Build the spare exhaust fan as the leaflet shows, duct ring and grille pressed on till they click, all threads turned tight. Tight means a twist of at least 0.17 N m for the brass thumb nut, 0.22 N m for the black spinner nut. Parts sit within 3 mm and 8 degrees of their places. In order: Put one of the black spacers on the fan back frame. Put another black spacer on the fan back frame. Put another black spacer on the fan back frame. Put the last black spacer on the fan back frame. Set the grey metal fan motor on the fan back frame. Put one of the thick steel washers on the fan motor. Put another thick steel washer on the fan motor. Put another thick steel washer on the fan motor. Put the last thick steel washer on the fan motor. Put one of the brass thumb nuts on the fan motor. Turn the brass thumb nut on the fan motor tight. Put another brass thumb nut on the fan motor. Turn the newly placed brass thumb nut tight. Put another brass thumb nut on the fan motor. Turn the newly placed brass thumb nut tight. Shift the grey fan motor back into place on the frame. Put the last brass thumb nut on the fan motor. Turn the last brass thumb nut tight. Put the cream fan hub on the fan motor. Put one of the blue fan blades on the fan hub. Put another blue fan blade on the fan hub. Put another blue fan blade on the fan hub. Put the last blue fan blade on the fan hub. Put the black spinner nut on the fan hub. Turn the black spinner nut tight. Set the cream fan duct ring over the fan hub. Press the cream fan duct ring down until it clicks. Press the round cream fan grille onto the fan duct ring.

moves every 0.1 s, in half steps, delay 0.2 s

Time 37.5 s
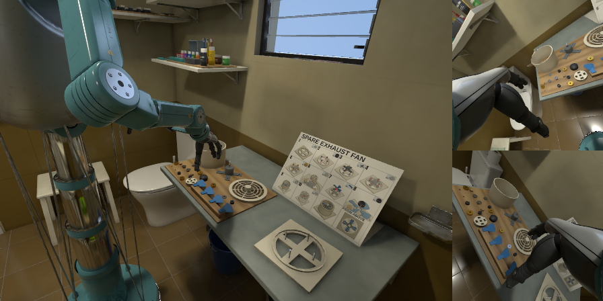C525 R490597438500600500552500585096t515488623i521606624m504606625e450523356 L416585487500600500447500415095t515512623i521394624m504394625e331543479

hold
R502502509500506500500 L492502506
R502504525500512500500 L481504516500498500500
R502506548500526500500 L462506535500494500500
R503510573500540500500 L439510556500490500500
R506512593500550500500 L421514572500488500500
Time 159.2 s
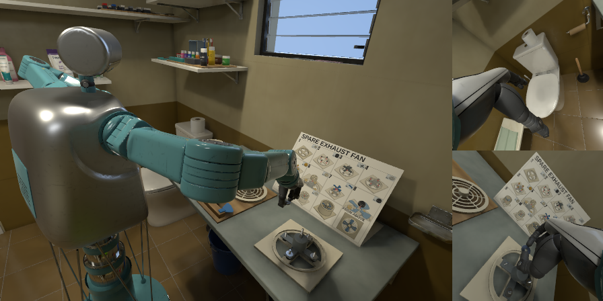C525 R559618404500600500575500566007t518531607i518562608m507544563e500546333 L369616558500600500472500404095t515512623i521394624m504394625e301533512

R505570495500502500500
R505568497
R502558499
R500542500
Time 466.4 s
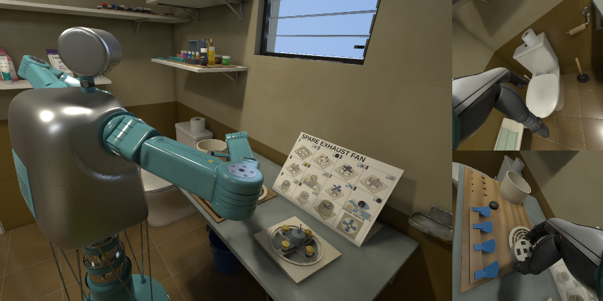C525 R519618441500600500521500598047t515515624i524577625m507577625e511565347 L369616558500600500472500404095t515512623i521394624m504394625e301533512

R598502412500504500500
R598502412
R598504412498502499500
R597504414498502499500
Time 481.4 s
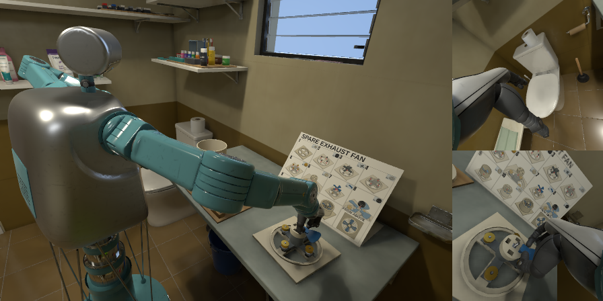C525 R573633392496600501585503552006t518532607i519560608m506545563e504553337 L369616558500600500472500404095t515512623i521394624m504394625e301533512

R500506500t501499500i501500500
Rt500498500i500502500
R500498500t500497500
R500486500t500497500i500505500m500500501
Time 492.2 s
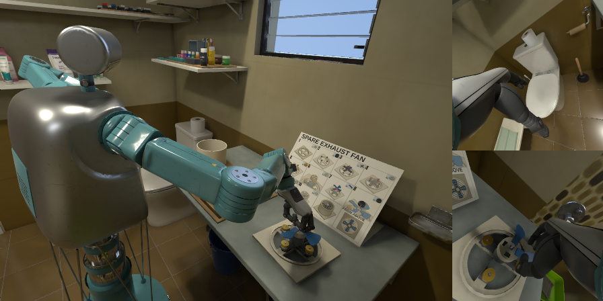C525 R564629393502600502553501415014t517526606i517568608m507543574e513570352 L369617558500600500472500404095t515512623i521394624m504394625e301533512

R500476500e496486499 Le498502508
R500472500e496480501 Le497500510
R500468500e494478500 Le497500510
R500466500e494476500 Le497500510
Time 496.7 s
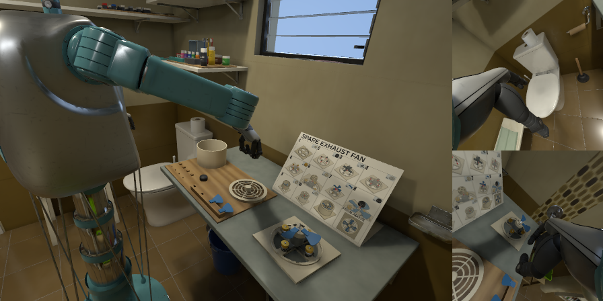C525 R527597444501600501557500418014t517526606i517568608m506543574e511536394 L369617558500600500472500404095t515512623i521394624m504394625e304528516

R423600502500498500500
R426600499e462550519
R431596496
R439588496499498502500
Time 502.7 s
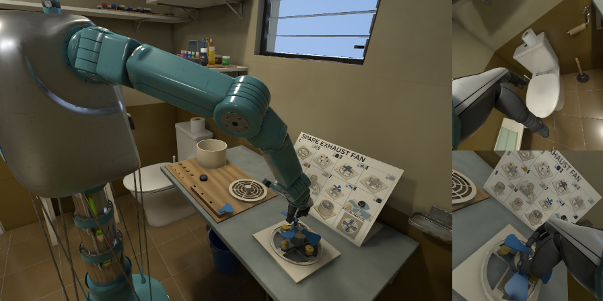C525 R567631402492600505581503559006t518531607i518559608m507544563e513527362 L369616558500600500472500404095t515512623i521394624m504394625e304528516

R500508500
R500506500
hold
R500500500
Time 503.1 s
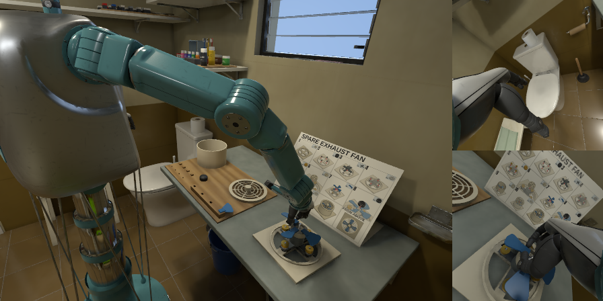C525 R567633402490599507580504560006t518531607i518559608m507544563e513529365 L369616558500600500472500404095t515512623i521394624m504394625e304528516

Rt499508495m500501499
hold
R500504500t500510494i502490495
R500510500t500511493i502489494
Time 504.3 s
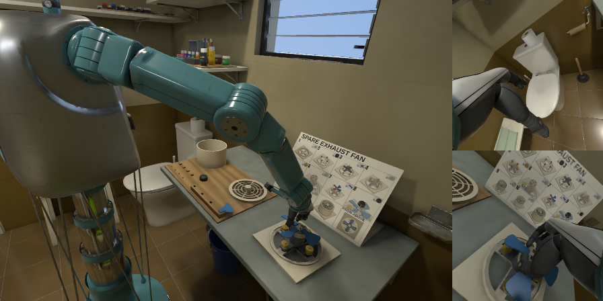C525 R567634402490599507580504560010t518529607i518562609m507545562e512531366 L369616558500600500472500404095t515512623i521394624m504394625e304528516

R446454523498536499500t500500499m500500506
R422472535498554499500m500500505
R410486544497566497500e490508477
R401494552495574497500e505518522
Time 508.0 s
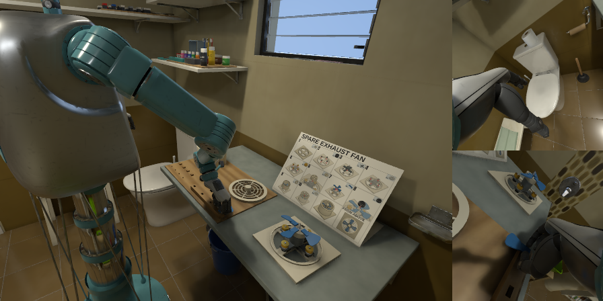C525 R505649431500600500558500419005t518531607i518560608m507543571e499555397 L369616558500600500472500404095t515512623i521394624m504394625e304528516

R501462498m500500497
R504460499
R504462499m500500497
R507462498
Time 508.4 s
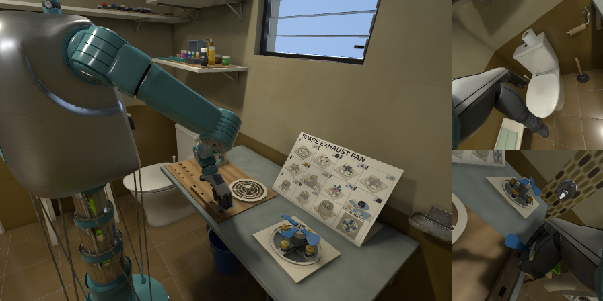C525 R505641431501600500558500419005t518531607i518560608m507544567e502552396 L369616558500600500472500404095t515512623i521394624m504394625e304528516

R509462496m500500497
R514460493
R526462488
R552466477m500501499
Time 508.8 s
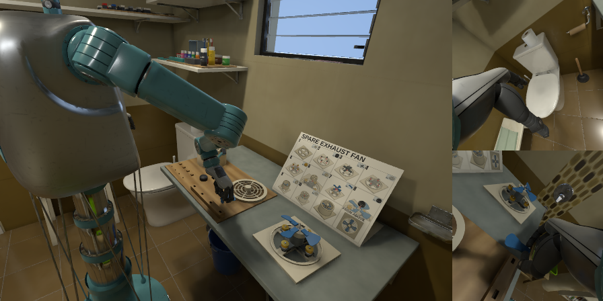C525 R507633430501600500558500419005t518531607i518560608m507544564e505548393 L369616558500600500472500404095t515512623i521394624m504394625e304528516

R580470463e523460459
R599480454e522460456
R608490450e515468459
R611498447e510478463
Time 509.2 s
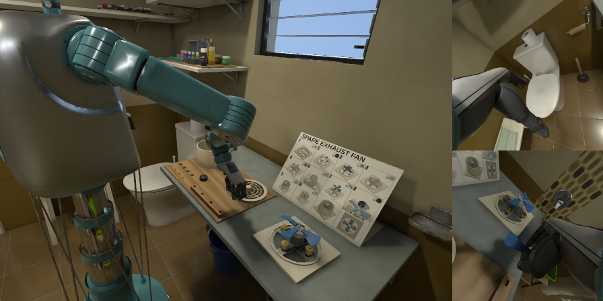C525 R520626424500600500558500419006t518531607i518560608m507544563e510541386 L369616558500600500472500404095t515512623i521394624m504394625e304528516

R613498447500502500500e506482470
R613500447e505488481
R613502449e503492490
R611504449
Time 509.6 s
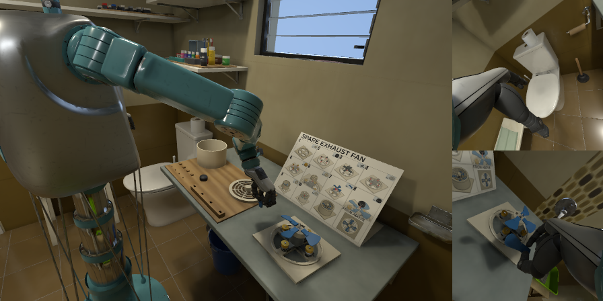C525 R543626414500600500557500418006t518531607i518560608m507545563e512536379 L369616558500600500472500404095t515512623i521394624m504394625e304528516

R606504452
R589508460
R568510469
R540514482
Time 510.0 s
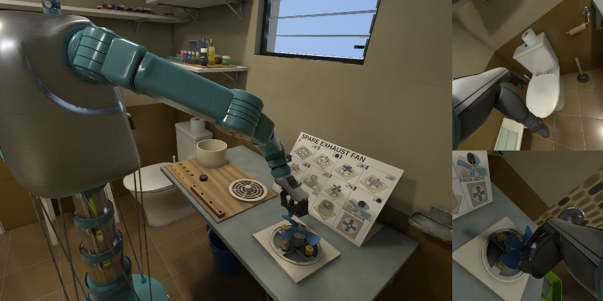C525 R566626403499600500557500418006t518531607i518560608m507545563e512536379 L369616558500600500472500404095t515512623i521394624m504394625e304528516

R519518493
R506516500
R502510501
R499504502
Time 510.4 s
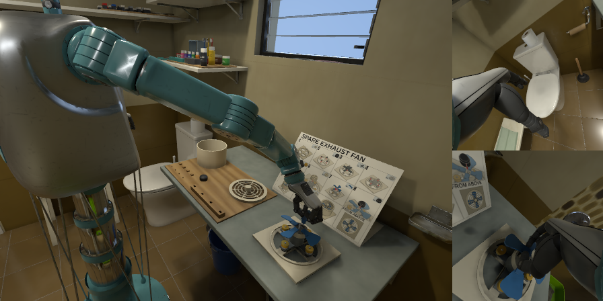C525 R574629400500600500557500418006t518531607i518560608m507545563e511540384 L369616558500600500472500404095t515512623i521394624m504394625e304528516

hold
hold
hold
R500502500502500499500
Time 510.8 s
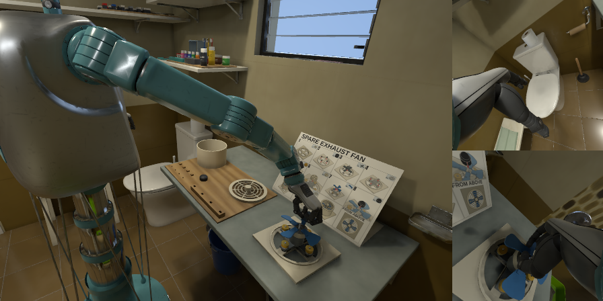C525 R574630400500600500557500418006t518531607i518560608m507545563e510541385 L369616558500600500472500404095t515512623i521394624m504394625e304528516

R499502498507500496500
R499504498512500493500
R499506498515500492500
R499508498512500493500t500506496
R501508498509500496500
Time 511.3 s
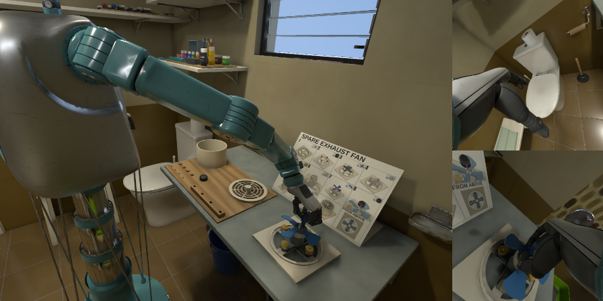C525 R574631400503600505558502418006t518531607i518560608m507545563e511540382 L369616558500600500472500404095t515512623i521394624m504394625e304528516

R500508500
R500508500
R500506500
R500502500501500498500
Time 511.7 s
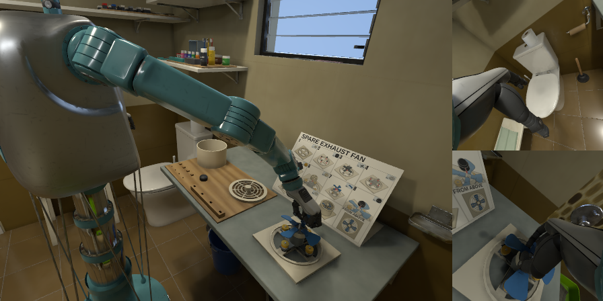C525 R574632400506599511558506418006t518532607i518560608m507545563e511540378 L369616558500600500472500404095t515512623i521394624m504394625e304528516

hold
hold
R500504500t500507496i501492496
R500508500500498500500t501509495i502490495
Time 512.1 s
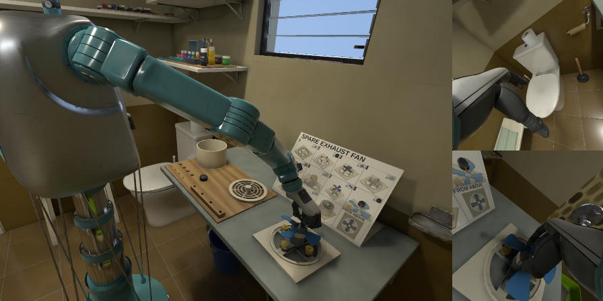C525 R574633400507599512558506418006t518532607i518560608m507545563e510540378 L369616558500600500472500404095t515512623i521394624m504394625e304528516

R498510501500496500500t501509494
R498508501t501508496i502491496
R500508500t500503499i501497499
Rt500499500i499500500
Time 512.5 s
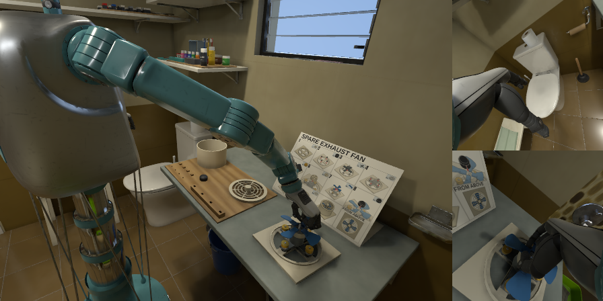C525 R574634400507599512559506419006t518532607i518560608m507545563e510541379 L369616558500600500472500404095t515512623i521394624m504394625e304528516

Rt499498500i499502500
Rt499497501i499503500
R499494502t499495500i499506500m500499503
R499486502t500496500i499506500m500499506
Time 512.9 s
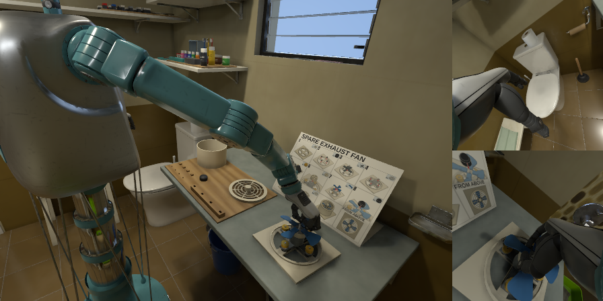C525 R574635400507599512559506419007t518531607i518560608m507545563e510542379 L369616558500600500472500404095t515512623i521394624m504394625e304528516

R500474500t500498499i499504499m500498507
R501468498i500502499m500500506e511472482
R500472500m499500505
R500480500
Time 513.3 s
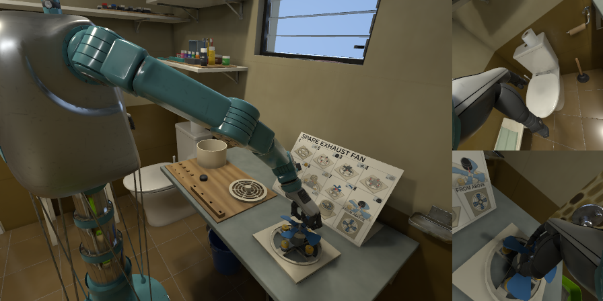C525 R574632400507599512559505420014t517526607i517567608m507543568e511540377 L369616558500600500472500404095t515512623i521394624m504394625e304528516

R500490500m500501502
hold
Rm500500501
Rm500500501
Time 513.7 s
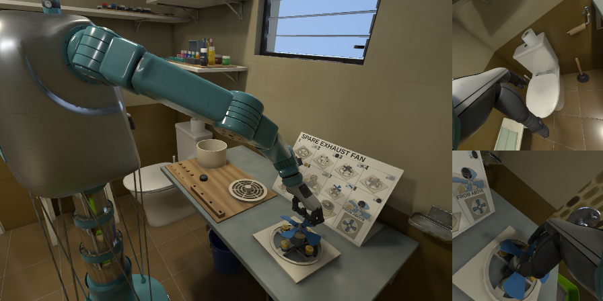C525 R574628400507599512559505419014t517526606i517568608m506543573e512536375 L369616558500600500472500404095t515512623i521394624m504394625e304528516

hold
Rt500499501i500501502m500500501
Rt501494509i500509511m499501512
Rt500481517i501523517m498514535
Rt500470515i504532513m499537546
Rt498469507i506524505m501557536
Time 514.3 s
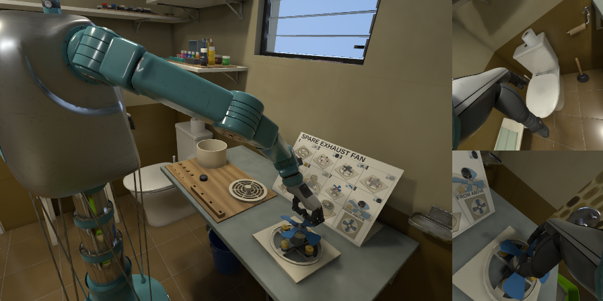C525 R574628400507599512559506419021t518523612i517574616m506543582e512536375 L369616558500600500472500404095t515512623i521394624m504394625e304528516

Rt499481501m502548516
Rt498492499i503505499m502528502
Rt499497499m501511499
hold
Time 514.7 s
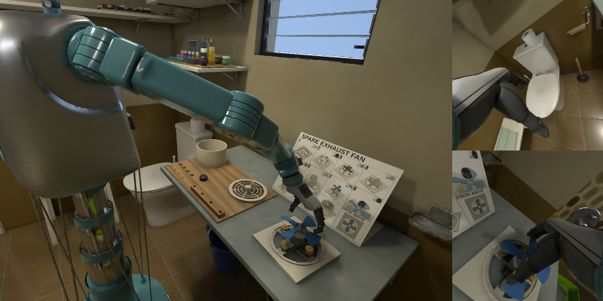C525 R574628400507599512559506419096t516490624i523603625m506600626e512536375 L369616558500600500472500404095t515512623i521394624m504394625e304528516

hold
hold
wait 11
R495488505499496502500t500511501i500491501m500494500
R486478515498490501500t500516501i500485501m500489500
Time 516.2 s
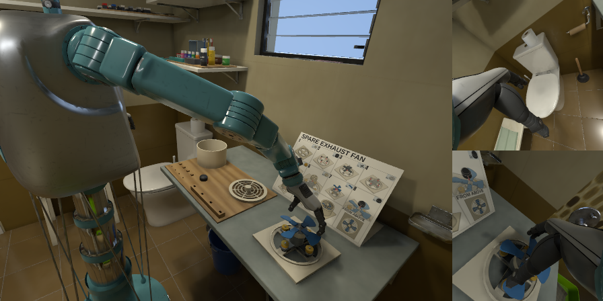C525 R574628400507599512559506419096t515488623i523605624m507606625e512536375 L369616558500600500472500404095t515512623i521394624m504394625e304528516

R462480540498474499500t500516501i500486501m500488500
R441488567498458499500t500513500i500488500m500488500
R424494583498448501500t500507500i500489500m500488500
R418496590498442501500t500506500i500496500m500488500e504490501
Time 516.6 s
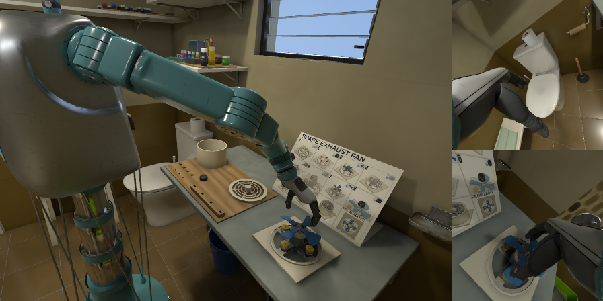C525 R568625406505599511569505428074t516504624i523590625m507595625e513533372 L369616558500600500472500404095t515512623i521394624m504394625e304528516

R415498593498440501500t500505500i501496500m500495500
R415496595496440501500t499500500i501500500
R413498593496442501500t500505500i500496500m500499500
R416498591498442501500t500501500i500499500m500498500e502504532
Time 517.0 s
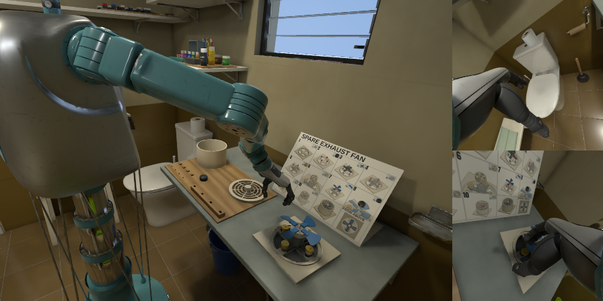C525 R551624424500600510593503463056t516512624i524582625m507583625e513532371 L369616558500600500472500404095t515512623i521394624m504394625e304528516

R413500593498442501500t500506500i499497500m500496500e502504540
R415498593498440499500t500499500i500501500m500498500e500506546
R413500593496440499500t500499500i500501500e497508551
R413500593499442498500i500501500e494510554
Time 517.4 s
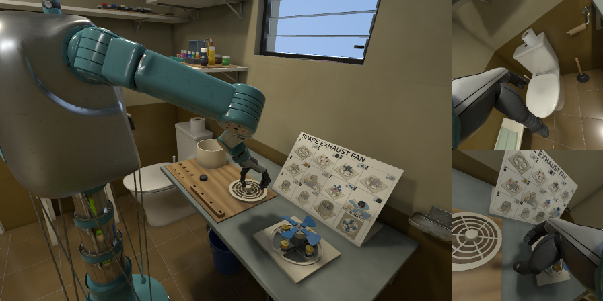C525 R532623444497600506600503504051t515515624i524580625m507581625e513533378 L369616558500600500472500404095t515512623i521394624m504394625e304528516

R413502593499442498500e491510558
R415502593499440498500e490508561
R416502591499440498500e487506565
R416502591499442498500e482504568
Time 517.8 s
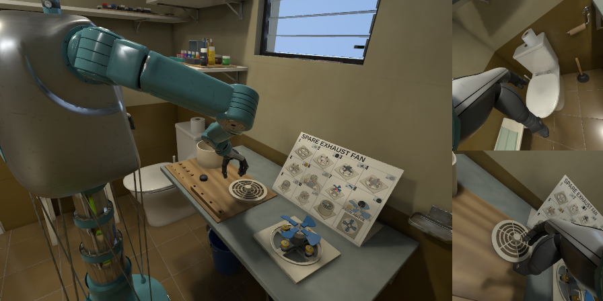C525 R514623463497600503589502546053t515513624i524581625m507580625e512535390 L369616558500600500472500404095t515512623i521394624m504394625e304528516

R413504593499442498500e477504572
R414506591501442498500e472504575
R422514583501446498500e467506570
R433526571501454498500e462512564
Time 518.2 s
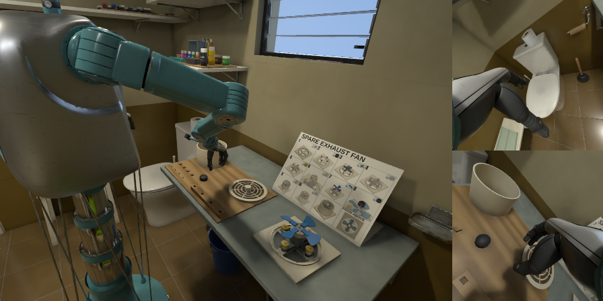C525 R496624482498600500561501579053t515513624i524581625m507580625e508536404 L369616558500600500472500404095t515512623i521394624m504394625e304528516

R452542549501468498500
R471552530501482498500
R488550513502492501500
R497540505502496501500
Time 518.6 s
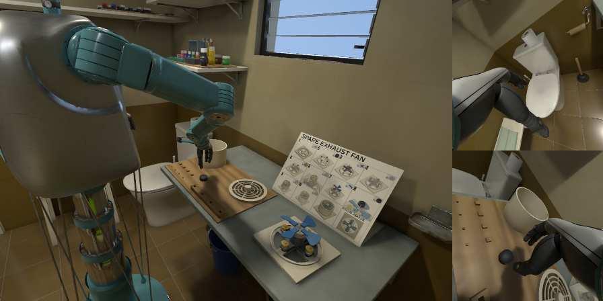C525 R483631495500600500536500593053t515513624i524581625m507580625e500539418 L369617558500600500472500404095t515512623i521394624m504394625e304528516

R500522500
hold
hold
hold
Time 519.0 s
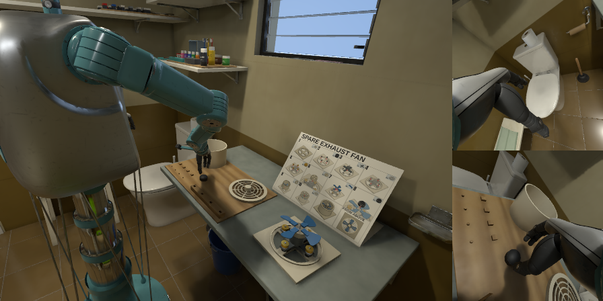C525 R482638497500600500533500594053t515513624i524581625m507580625e496545420 L369616558500600500472500404095t515512623i521394624m504394625e304528516

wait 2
Re505500503 Le498500501
Re510502503 L500498500e496502501
Re513506499 Le495504503
R502496501e515506498 Le495504503
Re517508498 Le495506503
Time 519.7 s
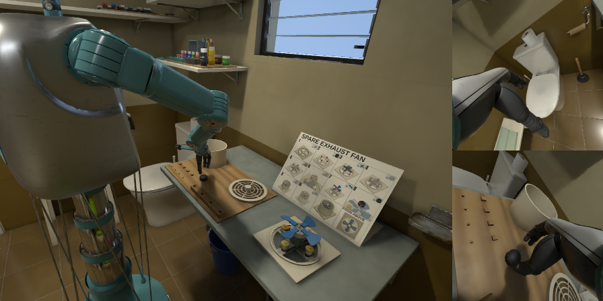C525 R482638496500600500533500594053t515513624i524581625m507580625e496545420 L369616558500600500472500404095t515512623i521394624m504394625e303528516

Re517510498 Le493506502
Re517512498 Le493506502
Re519512499 Le493506502
Re521514499 Le493506502
